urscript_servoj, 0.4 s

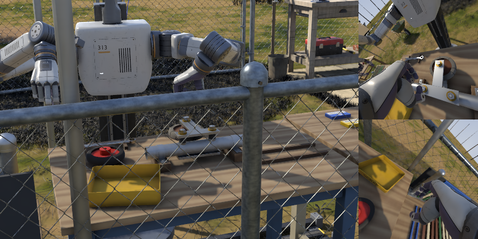R joints 82 44 -57 102 -121 95 -132, 604 -208 222, 0 0 -100, 100 -1 0, 48, tips 15 15 124, 24 78 125, 6 79 125, -10 40 66, -21 39 60. L joints 91 31 -74 58 120 -113 -97, 575 202 188, 0 0 -100, 71 70 0, 10, tips 17 -29 106, 18 -64 108, 6 -44 74, -10 -40 66, -21 -39 60. Torso joints 594. Base. Camera 2090 -86 651, -94 16 -31, 17 98 -2
servoj([1.4237, 0.7614, -0.9940, 1.7803, -2.1117, 1.6535, -2.3040]) # right
rq_move(127) # right
set_thumb([0.015, 0.015, 0.124]) # right
set_index([0.024, 0.078, 0.125]) # right
set_middle([0.006, 0.079, 0.125]) # right
set_ring([-0.010, 0.040, 0.066]) # right
set_little([-0.021, 0.039, 0.060]) # right
servoj([1.5910, 0.5382, -1.2928, 1.0057, 2.0939, -1.9750, -1.6876]) # left
rq_move(228) # left
set_thumb([0.017, -0.029, 0.106]) # left
set_index([0.018, -0.064, 0.108]) # left
set_middle([0.006, -0.044, 0.074]) # left
set_ring([-0.010, -0.040, 0.066]) # left
set_little([-0.021, -0.039, 0.060]) # left
set_torso([0.594])
set_base([0.000, 0.000, 0.0000])

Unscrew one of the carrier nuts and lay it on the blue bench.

servoj([1.4210, 0.7620, -0.9942, 1.7810, -2.1129, 1.6517, -2.3037]) # right
rq_move(126) # right
set_ring([-0.010, 0.040, 0.067]) # right
servoj([1.7925, 0.3447, -1.8971, 0.8731, 2.3024, -2.0295, -2.4183]) # left
rq_move(226) # left
set_thumb([0.017, -0.028, 0.106]) # left
set_index([0.018, -0.065, 0.108]) # left
set_ring([-0.010, -0.040, 0.067]) # left
set_torso([0.595])
set_base([0.000, 0.000, -0.0001])
